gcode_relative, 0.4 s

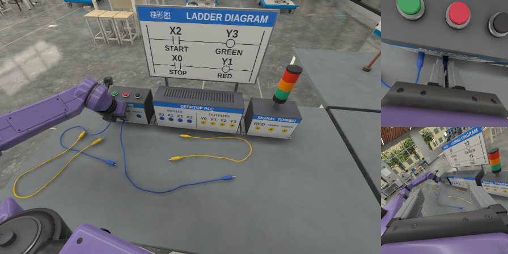R 341 -272 1169, 42 91 -7, 84 -42 -34, 94. L 494 441 866, 46 9 -88, 19 -98 0, 11. Base. Head 20 48. Camera 124 27 1352, 63 22 -75, 33 -94 0

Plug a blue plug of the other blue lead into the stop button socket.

T2 G91 G1 X-4.1 Y-1.9 Z10.2 A0.1 B0.1 C0.2 S25.9
